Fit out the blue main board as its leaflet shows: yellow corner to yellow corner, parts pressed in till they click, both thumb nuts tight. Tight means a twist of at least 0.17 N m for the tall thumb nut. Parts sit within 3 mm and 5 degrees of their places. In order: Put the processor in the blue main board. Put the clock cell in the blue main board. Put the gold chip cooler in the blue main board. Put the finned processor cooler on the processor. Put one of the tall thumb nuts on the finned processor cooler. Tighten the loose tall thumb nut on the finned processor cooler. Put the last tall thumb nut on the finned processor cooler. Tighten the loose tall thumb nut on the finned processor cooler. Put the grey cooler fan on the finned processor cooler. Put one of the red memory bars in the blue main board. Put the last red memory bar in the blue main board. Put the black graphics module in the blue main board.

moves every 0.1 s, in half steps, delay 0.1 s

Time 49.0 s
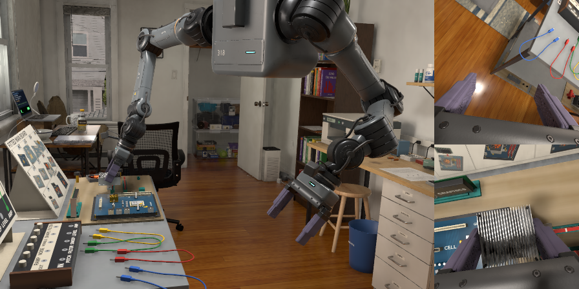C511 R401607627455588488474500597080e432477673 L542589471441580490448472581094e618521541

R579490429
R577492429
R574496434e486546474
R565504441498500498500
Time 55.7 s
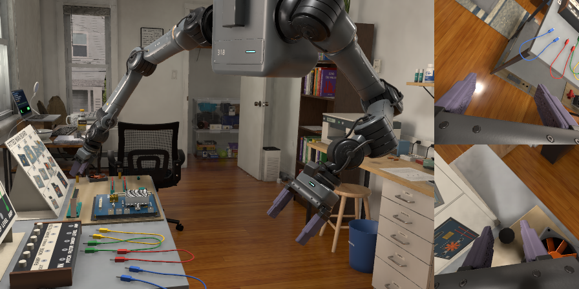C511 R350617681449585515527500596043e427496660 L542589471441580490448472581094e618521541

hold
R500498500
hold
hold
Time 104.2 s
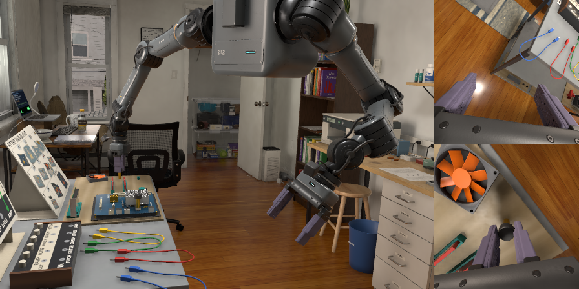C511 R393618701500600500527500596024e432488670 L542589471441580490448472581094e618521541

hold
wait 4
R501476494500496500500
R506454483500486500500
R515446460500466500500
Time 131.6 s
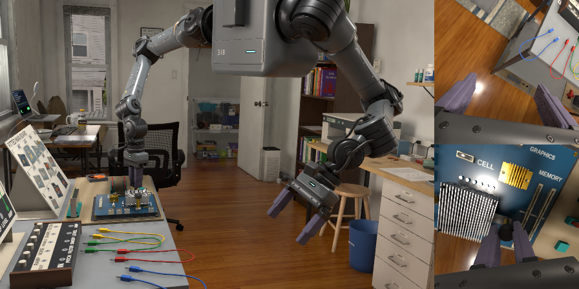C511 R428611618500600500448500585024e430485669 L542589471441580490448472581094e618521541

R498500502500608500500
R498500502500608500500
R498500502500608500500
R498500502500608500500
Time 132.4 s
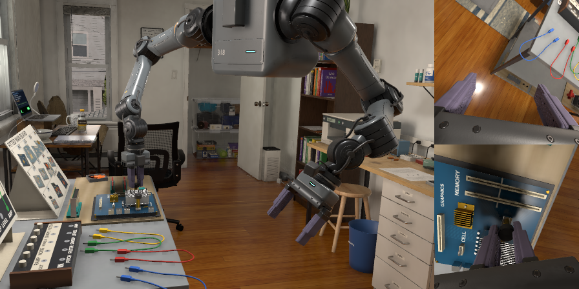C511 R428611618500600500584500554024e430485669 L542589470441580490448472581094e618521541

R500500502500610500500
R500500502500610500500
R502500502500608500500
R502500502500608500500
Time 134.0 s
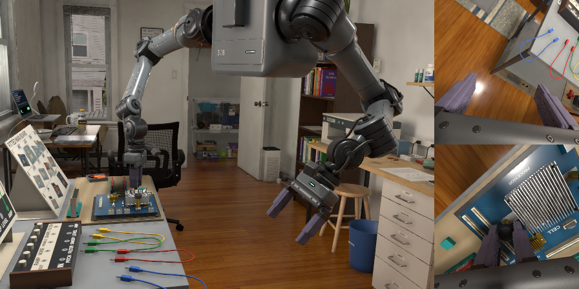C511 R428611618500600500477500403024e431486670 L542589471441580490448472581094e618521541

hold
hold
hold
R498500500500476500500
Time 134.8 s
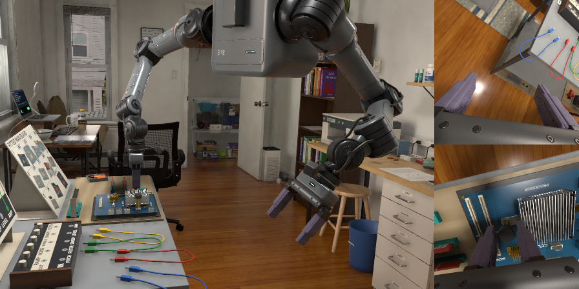C511 R428611618500600500532500405034e431486670 L542589471441580490448472581094e618521541

R500500502500392500500
R500500500500392500500
R498500500500392500500
R498500500500392500500
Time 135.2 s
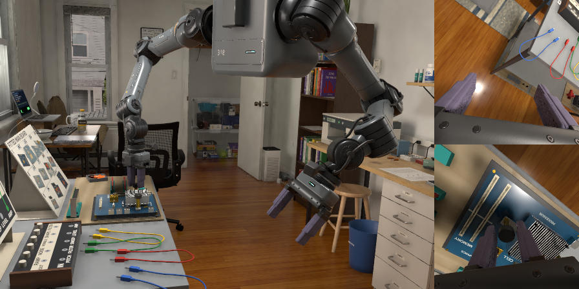C511 R428611618500600500592500460034e431485669 L542589471441580490448472581094e618521541

R500500500500392500500
R500500500500392500500
R500500500500392500500
R498500500500390500500e493496495
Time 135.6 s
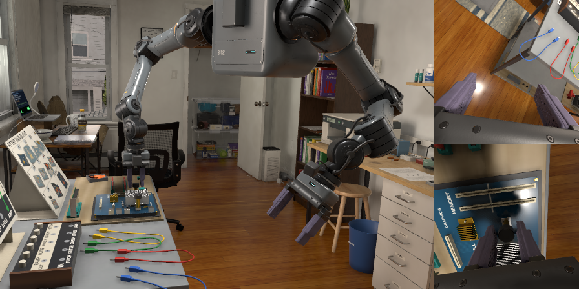C511 R428611618500600500587500550034e431485669 L542589471441580490448472581094e618521541

R498500500500392500500
R498498500500392500500
R502500500500392500500
R500500498498392500500
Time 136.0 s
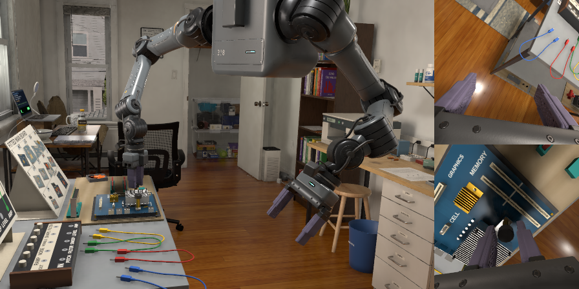C511 R428611618500600501531499595034e430485669 L542589471441580490448472581094e618521541

R498500498500392500500
R500500500500392500500
R502500500500392500500
R500500500500392500500
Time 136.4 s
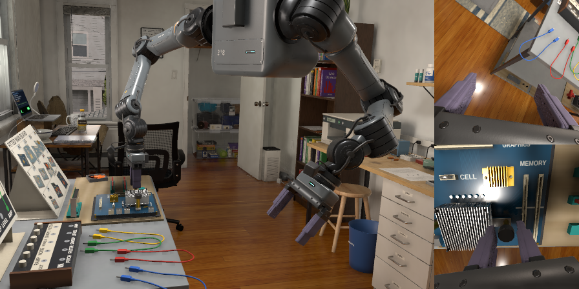C511 R428611618500600500451500587034e430485668 L542589471441580490448472581094e618521541

R500500500500392500500
R500500498500392500500
R500500498500392500500
R502500500500392500500
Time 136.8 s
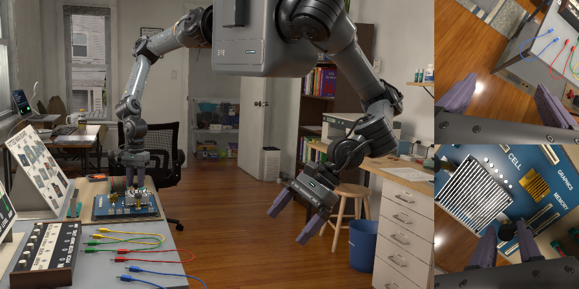C511 R428611618500600500402500522034e429485668 L542589471441580490448472581094e618521541

R502500500500392500500
R500500500500416500500
R500500500500460500500
hold
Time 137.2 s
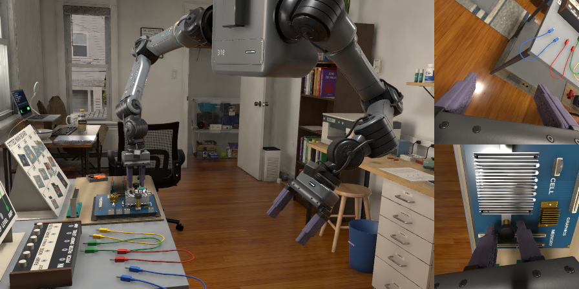C511 R428611617500600500411500455034e429484668 L542589471441580490448472581094e618521541

hold
R500500500500500500467
hold
hold
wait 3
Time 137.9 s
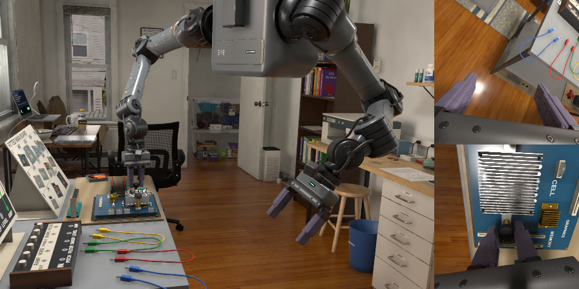C511 R428611618500600500411500454025e429484668 L542589471441580490448472581094e618521541

R500500500500508500500
R500500500500548500500
R498500500500588500500
R498500500498604500500
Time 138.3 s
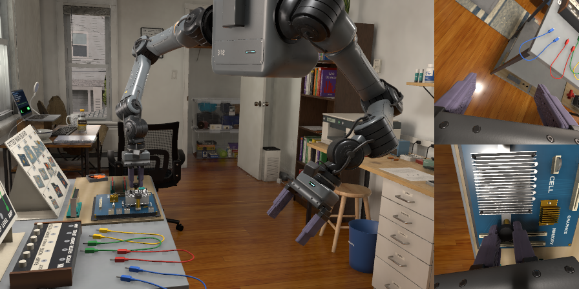C511 R428611618500600500405500469024e429485668 L542589471441580490448472581094e618521541

R498500500498608500500e496494499
R498500500500608500500
R498500500500608500500
R498500502500610500500
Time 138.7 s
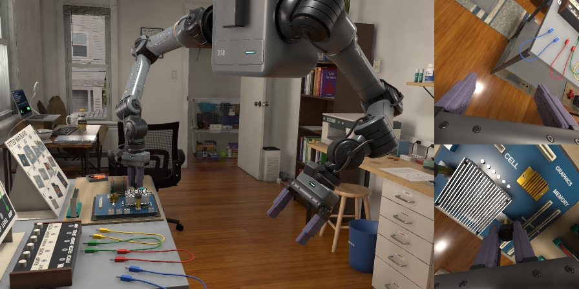C511 R428611618500600500412500548024e429484668 L542589471441580490448472581094e618521541

R498500502500608500500
R498500502500608500500
R498500502500608500500
R498500502500608500500
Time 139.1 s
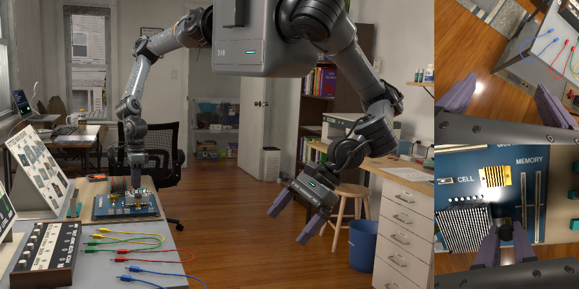C511 R428611618500600500476500597024e429485668 L542589471441580490448472581094e618521541

R498500502500608500500
R498500502500608500500
R501500504500608500500
R501500504500608500500
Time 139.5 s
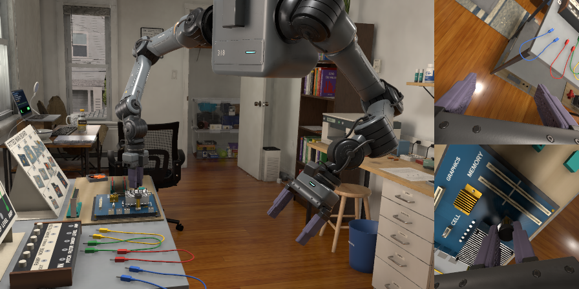C511 R428611618500600500564500577024e430485669 L542589470441580490448472581094e618521541

R501500504500608500500
R500500502500610500500
R500500502500608500500
R500500502500608500500
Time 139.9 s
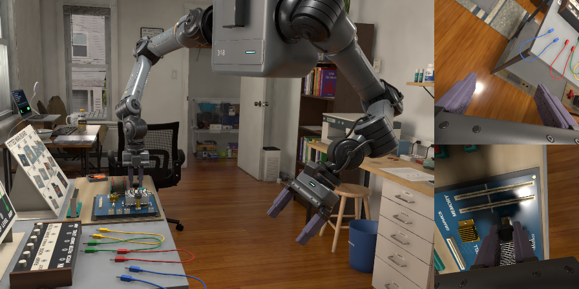C511 R428611618500600500599500515024e430485669 L542589470441580490448472581094e618521541

R502500502500610500500
R502500502500610500500
R502500502500610500500
R500500500500610500500
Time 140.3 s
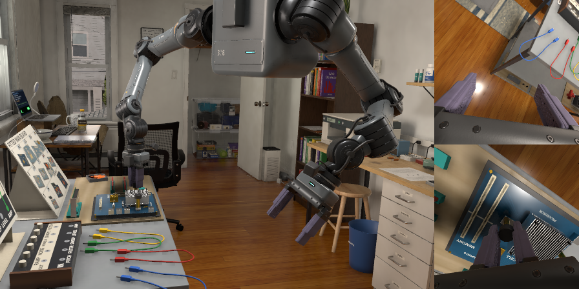C511 R428611618500600500578500437024e431485670 L542589471441580490448472581094e618521541

R498500498500612500500
R498500498500612500500
R500500500500602500500e497500496
R500500500500564500500
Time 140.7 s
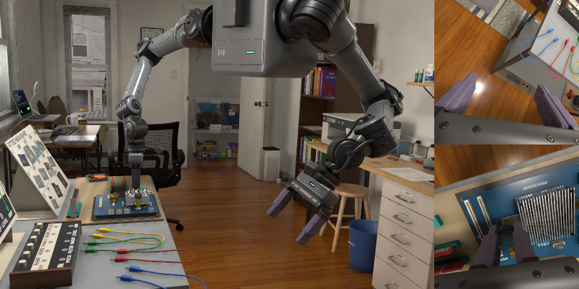C511 R428611618500600500506500400024e431486670 L542589471441580490448472581094e618521541

R498500500500524500500
hold
hold
R500500500500502500510
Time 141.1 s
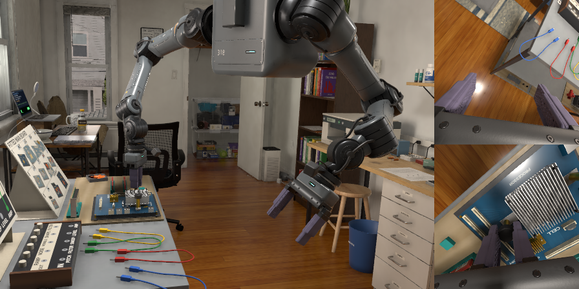C511 R428611618500600500478500402023e431486669 L542589471441580490448472581094e618521541

hold
hold
hold
hold
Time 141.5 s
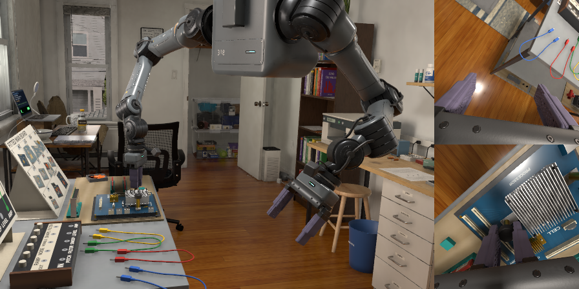C511 R428611618500600500478500402034e431486669 L542589471441580490448472581094e618521541

hold
R500500500500498500500
R500494500500488500500
R500488500500476500500
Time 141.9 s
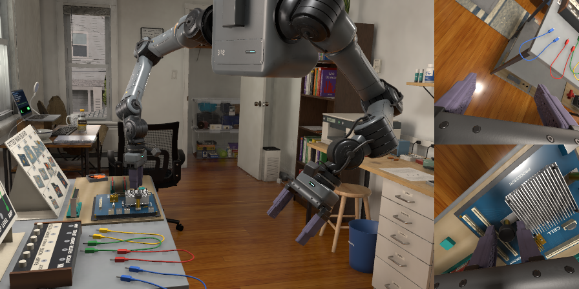C511 R428611618500600500482500402033e431485670 L542589471441580490448472581094e618521541

R500484500500468500500
R500482500500464500500
R500484500500464500500
R500486500500468500500
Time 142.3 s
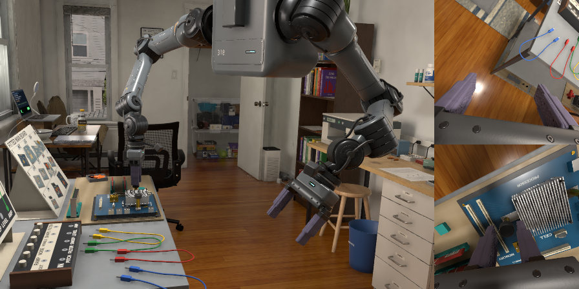C511 R428607618500600500504500400033e431483670 L542589471441580490448472581094e618521541

R500488500500476500500
R500492500500484500500
R500496500
hold
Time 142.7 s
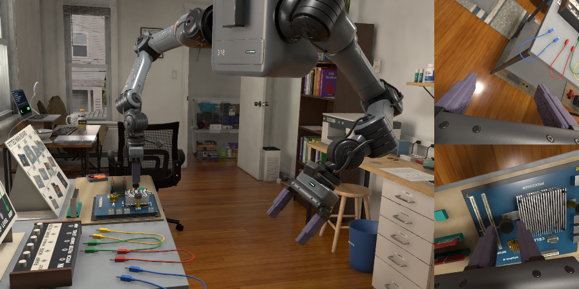C511 R428605618500600500521500402033e431481671 L542589471441580490448472581094e618521541

hold
R488484516504490501540
R474468536513476504540
R454470561521460507540
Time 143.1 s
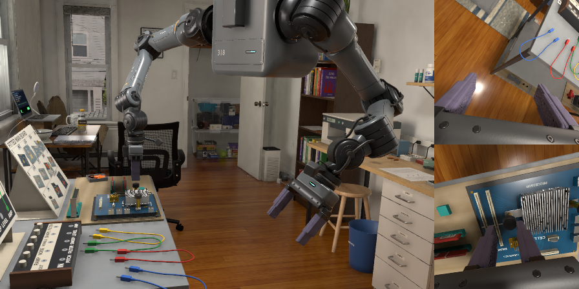C511 R426602620499600503526503404033e431480671 L542589470441580490448472581094e618521541

R438482579529446508540
R433492588535440505540
R431496590537440503540
R432496592536440497528
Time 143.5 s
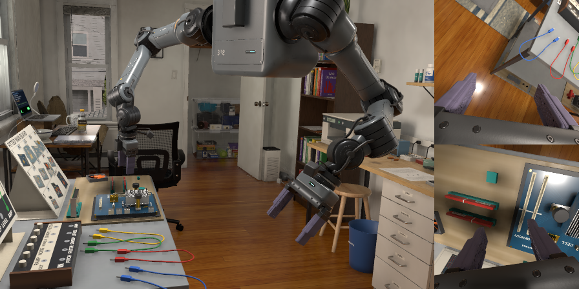C511 R413599637489597523562525425073e431476672 L542589471441580490448472581094e618521541

R430496592535440493500
R429498590533440490500
R429498590528440484500
R431498590524442481500
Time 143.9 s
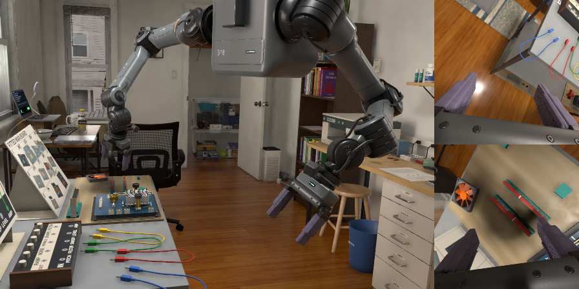C511 R397598657480590539589533469094e431476672 L542589471441580490448472581094e618521541

R431498590521442477500
R433502586519444475500
R432510582515444474500
R438530577513448474500
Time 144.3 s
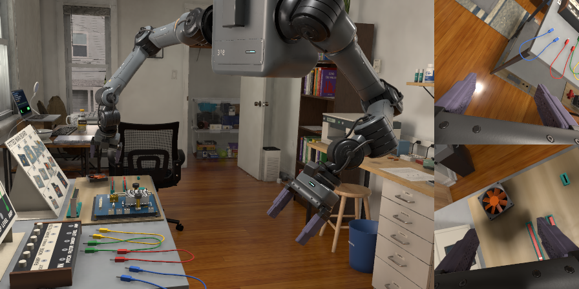C511 R382599677478587544597517514094e431475672 L542589471441580490448472581094e618521541

R445548570511454478500
R464560545508466485500
R479562523505480491500
R491550507e493544475
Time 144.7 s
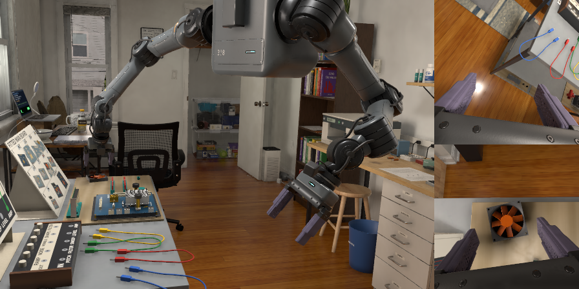C511 R371609690478587543590501544094e430486669 L542589471441580490448472581094e618521541

R498532500500498500500
R500516500
R502506500
hold
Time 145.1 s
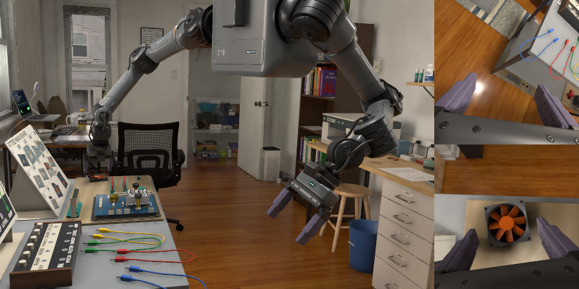C511 R371616691478587543589500546094e429493665 L542589471441580490448472581094e618521541

hold
R495514507500498500500
R492530515
R492536517
R492534515
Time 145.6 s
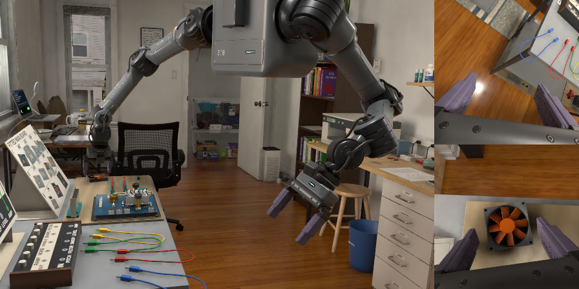C511 R369619693478587543589500546094e429496663 L542589471441580490448472581094e618521541

R494524513
R495514509500498502500
R497508504
hold
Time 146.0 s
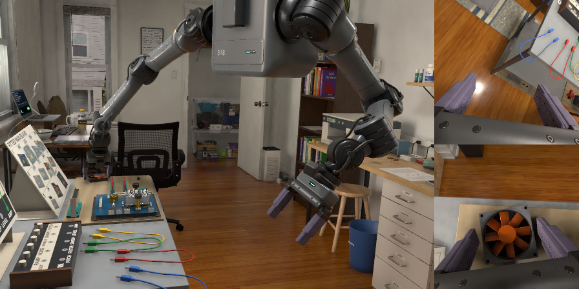C511 R368624696477587543588500547094e429503658 L542589471441580490448472581094e618521541

hold
hold
hold
R500500500500500500460
R500500500500500500460
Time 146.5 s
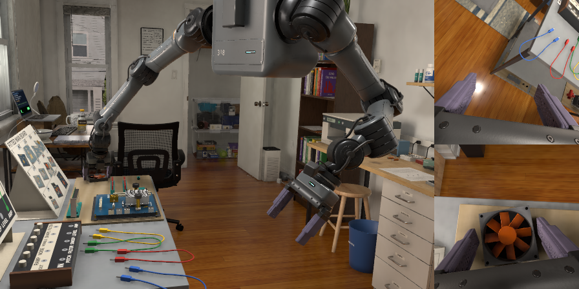C511 R368625696477587543588500547094e429504658 L542589471441580490448472581094e618521541

R500500500500500500460
hold
R500500500500500500460
R500500500500500500490
